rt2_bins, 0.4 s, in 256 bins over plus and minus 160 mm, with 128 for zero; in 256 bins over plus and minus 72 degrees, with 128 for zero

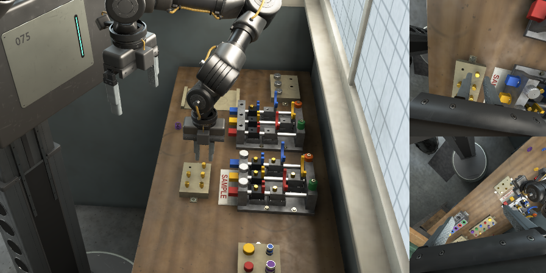R 312 43 406, 0 0 -100, 0 100 0, 110. L 330 280 68, -1 0 -100, 88 47 0, 26. Base. Camera 875 -577 964, -42 65 -63, 84 54 0

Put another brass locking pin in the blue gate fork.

0 128 128 128 128 128 128 0 128 127 115 128 128 128 198 128 128 128
